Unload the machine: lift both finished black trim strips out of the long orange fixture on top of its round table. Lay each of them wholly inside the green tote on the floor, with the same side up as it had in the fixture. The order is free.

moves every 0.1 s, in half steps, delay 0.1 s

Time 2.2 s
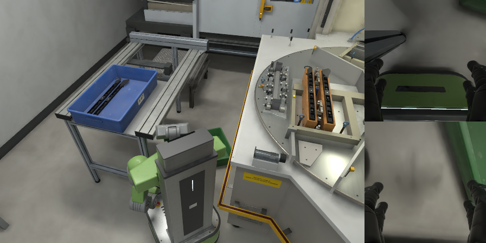C543 R530935567497600502520499598126t518426647i518574647m482574647r482426647e520874490 L454917535500600500590500543126t518574647i518426647m482426647r482574647e433870462

hold
R500494500 L500496500
R500484500e500486500 L500486500e500486500
R500472500e500472500 L500472500e500472500
R500460500e500462500 L500458500e500462500
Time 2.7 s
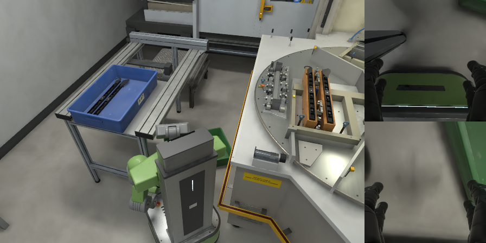C543 R530932567497600502519499598126t518426647i518574647m482574647r482426647e520872490 L454915535500600500590500543126t518574647i518426647m482426647r482574647e433869462

R500450500e500458500 L500450498e500456500
R500446500e500454500 L500446498e500452500
R500450500e500454500 L500450498e500454500
R500456498e500456500 L500456500e500456500
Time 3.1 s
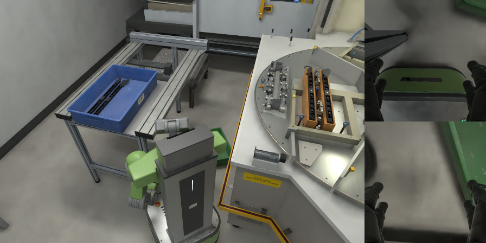C543 R530922567496600502519499598126t518426647i518574647m482574647r482426647e520863490 L454904535500600500590500543126t518574647i518426647m482426647r482574647e433859462

R500458498e500456500 L500460500e500458500
R500456500e500456500 L500458500e500456500
R500454500e500456500 L500454500e500454500
R500456500e500456500 L498454500e500456500
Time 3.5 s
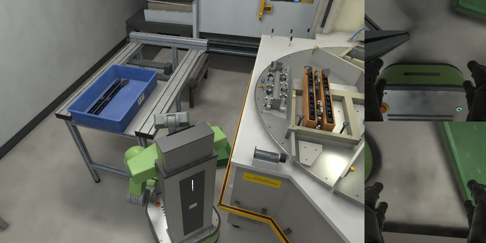C543 R530912567496600502519499598126t518426647i518574647m482574647r482426647e520854490 L454895535500600500590500543126t518574647i518426647m482426647r482574647e433850463

R500458500e500456500 L498458500e500458500
R500458500e500456500 L500458500e500458500
R500458500e500458500 L500460498e500458498
R500466498e500460498 L500466498e500462498
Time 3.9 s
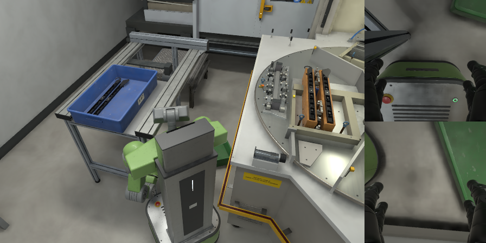C543 R530903567496600502520499598126t518426647i518574647m482574647r482426647e520844491 L454885535500600500590500543126t518574647i518426647m482426647r482574647e433840463

R500480498e500472498 L500480498e500474498
R500492500
hold
hold
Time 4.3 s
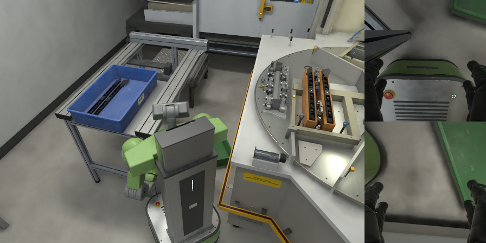C543 R530900567497600501519499598126t518426647i518574647m482574647r482426647e520838490 L454882535500600500590500543126t518574647i518426647m482426647r482574647e433835462

hold
L500498500
R501496508t500504500i500496500m500496500r500504500 L501500492500500502500
R506490529502504500500t500510500i500490500m500490500r500510500 L501504468499500510500
R508484547506506498500t500512500i500489500m500489500r500511500 L499506444497500516500
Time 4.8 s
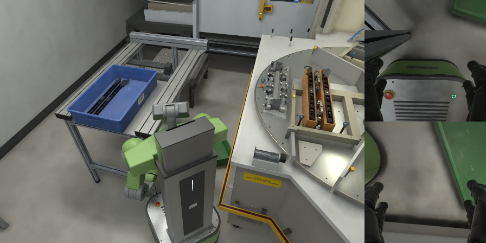C543 R530899568497600502519499598126t518427647i518572647m482572647r482427647e520839491 L454882534499600500590501543126t518574647i518426647m482426647r482574647e433835462

R511478557506508498500t500510500i500489500m500489500r500511500 L496508425494500522500
R513476559506508498500t500507500i500489500m500489500r500511500 L489512413492500523500
R515472559508508499500t500505500i500489500m500489500r500511500 L480514404490498525500
R515468557508508499500t500505500i500489500m500489500r500511500 L468512401488496527500
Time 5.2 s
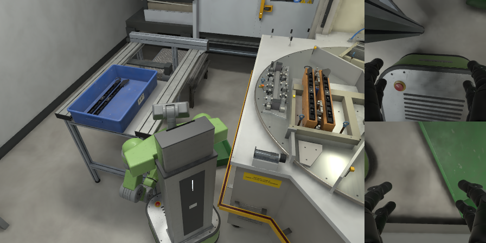C543 R533896580497600505525495597101t518441647i518558647m482558647r482442647e521839501 L452884519485599497589515543126t518574647i518426647m482426647r482574647e429833452

R518464556510510499500t500506500i500489500m500489500r500511500 L456510404488494529500
R518464554510510499500t500507500i500489500m500489500r500511500 L441510411488492529500
R518460552510510499500t500508500i500489500m500489500r500511500 L426508422488490529500
R520458552510510499500t500509500i500489500m500489500r500511500 L413506437490490529500
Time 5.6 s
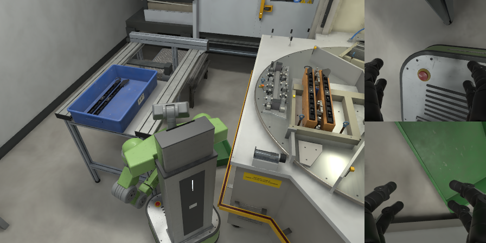C543 R536889592499599512531489594080t518449647i518544647m482544647r482456647e523837510 L442886499465593488582536544126t518574647i518426647m482426647r482574647e421829442

R520456550510508499500t500509500i500488500m500488500r500512500 L403502454492490527500
R520456546510508499500t500509500i500488500m500488500r500512500 L399500464492492527500
R523454544510510499500t500510500i500494500m500494500r500506500 L394500471492492527500
R525452542510512499500t500512499i500494499m500494499r500506499 L394502473492492525500
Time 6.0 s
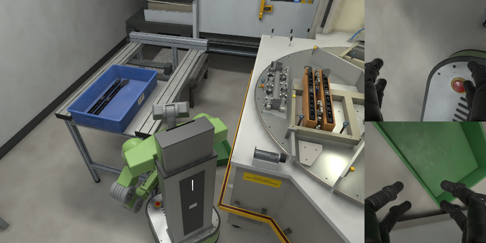C543 R541878604501598520538481591051t518462647i518529647m482529647r482471647e525834520 L418886487447582479568556547126t518574647i518426647m482426647r482574647e420823431

R525452540512510501500t500512499 L394506473490494525500
R525450538512510501500t500505498i500489497m500489497r500511497 L396512471490494525500
R527448536512510499500t500501500i500499500m500499500r500501500 L396520469490494527500
R527448532512510499500t500501500i500500501m500500501r500500501 L398530472490492527500
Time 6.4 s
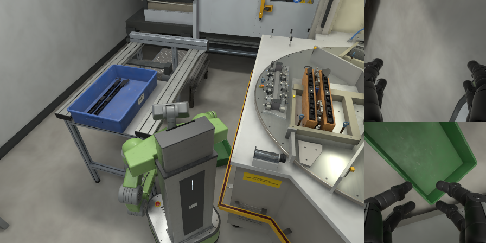C543 R546869612502596526545475586034t518473646i518523646m482523646r482477646e527832525 L398887482436571471556569546126t518574647i518426647m482426647r482574647e427824426

R527446532512512499500t500512498i500487496m500487496r500513496 L404544476492494527500
R530446531512512501500t500500501i500502501m500502501r500498501 L407556484494494526500
R530446527512512501500t500499501i500504501m500504501r500496501 L410562499496494524500
R530446525512512499500i500508502m500508502r500492502 L409560513501494518500
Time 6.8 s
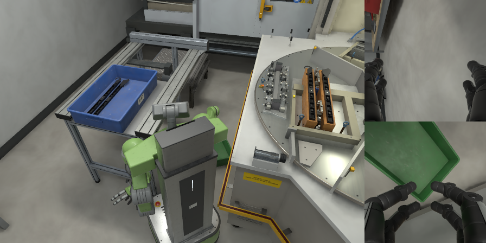C543 R554857620505593535552468579025t518477646i518518645m482518645r482482645e530828531 L374898477426554461537582543126t518574647i518426647m482426647r482574647e439834435

R532444523510510499500 L407550529505494512500
R534444521512512501500 L405530538509492507500
R535444519512512501500 L402500542512490501500
R535444517512512501500 L402474542516490499500
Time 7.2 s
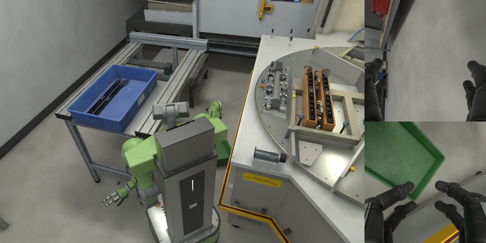C543 R561845625508590542559462571032t518476646i518524646m482524646r482476646e534824535 L354906483424549458527583548126t518574647i518426647m482426647r482574647e436840452

R535442515512512501500 L405454536518490497500
R537444511512512501500 L409438529519490493500
R539442509512512501500 L414426523519492493500
R540444507512514501500 L418422517521494494500
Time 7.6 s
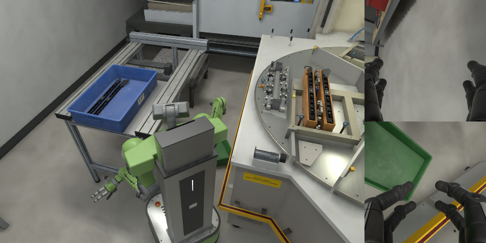C543 R568835629511587548565457563032t518476646i518524646m482524646r482476646e536820538 L337898489428556458526577558126t518574647i518426647m482426647r482574647e430839461

R540444505512514501500 L421420510521494494500
R540444505512514501500 L425422506520496496500
R540446503512514501500 L432428502520500498500
R538450501510512503500 L442438499518502497500
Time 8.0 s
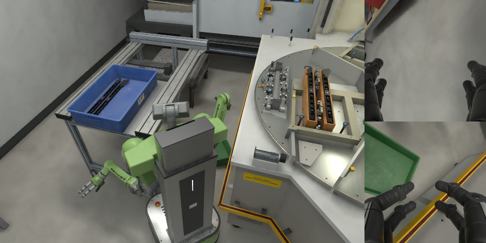C543 R577823630515583554571453552032t518476646i518524646m482524646r482476646e540816540 L320881492433565464526566570126t518574647i518426647m482426647r482574647e422836467

R534456499508510503500 L450448496516502497500
R526468498506508500500 L458460495514500499500
R514482499504506500500 L468472495512500499500
Re505514508 L480482496e484526505
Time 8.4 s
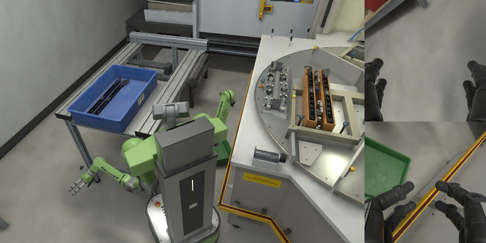C543 R584814631518580558576451544032t518476646i518524646m482524646r482476646e544812542 L309870492434570473528557577126t518574647i518426647m482426647r482574647e416833469

L490490497504500500500
hold
hold
hold
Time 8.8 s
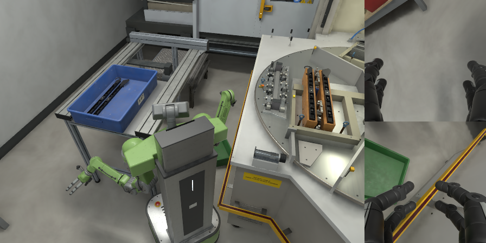C543 R584813631519579558576451542032t518476646i518524646m482524646r482476646e544812543 L306868492434571475528554579126t518574647i518426647m482426647r482574647e413836469

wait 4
R500496498 L500498500
R500492498e502500502 L500492500e500492500
R500484498e502492502 L500484500e500484500
R500474498e500480500 L500476498e500476500
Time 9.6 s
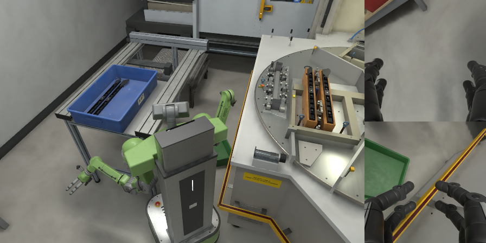C543 R584813631519579558576451542032t518476646i518524646m482524646r482476646e544812543 L306867492434571475528554579126t518574647i518426647m482426647r482574647e413835470

R500464498e500470500 L498468498e500470500
R500458498e500464502 L498460498e498466500
R500456498e502462502 L500456500e498466502
R500460498e500464502 L500460500e500466500
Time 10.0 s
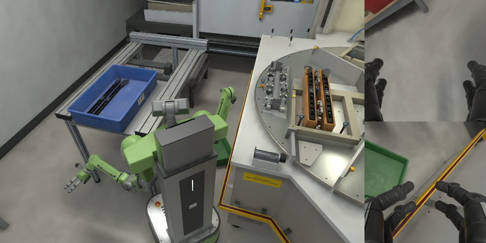C543 R584806631519579558576451542032t518476646i518524646m482524646r482476646e545806543 L306860492434571475528554579126t518574647i518426647m482426647r482574647e413829470

R500464498e500466500 L500464500e500466500
R500466500e500468500 L500468498e500466500
R500466500e500468500 L500468498e500468500
R500464498e500468500 L500468498e500468500
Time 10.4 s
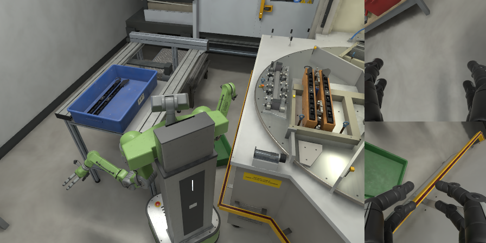C543 R584798631519579558576451542032t518476646i518524646m482524646r482476646e545799544 L306852492434571475528554579126t518574647i518426647m482426647r482574647e413822470

R498468498e498470498 L500468500e500468500
R500466498e498468500 L500468500e500468500
R500468498e500468500 L500468498e500468500
R500464498e500468500 L500466498e500468500
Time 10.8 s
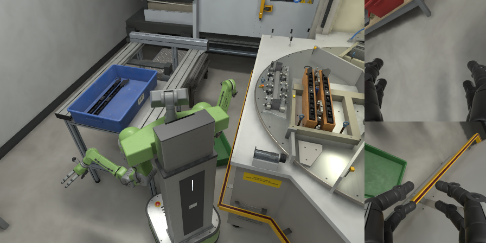C543 R584790631519579558576451542032t518476646i518524646m482524646r482476646e545790544 L306845492434571475528554579126t518574647i518426647m482426647r482574647e413813470

R500466498e500468500 L500466498e500468500
R500466498e500470500 L500468500e500468500
R500470498e500470500 L500470500e500468500
R500468500e498470500 L500470498e500468500
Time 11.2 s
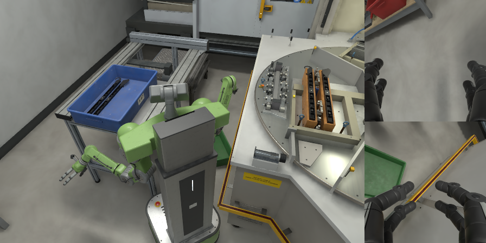C543 R584784631519579558576451542032t518476646i518524646m482524646r482476646e545785544 L306838492434571475528554579126t518574647i518426647m482426647r482574647e413808470

R500468498e498470500 L500470498e500468500
R500464498e500468500 L500466498e500468500
R500464498e500468500 L500466500e500468500
R500466498e500468500 L500468500e500468500
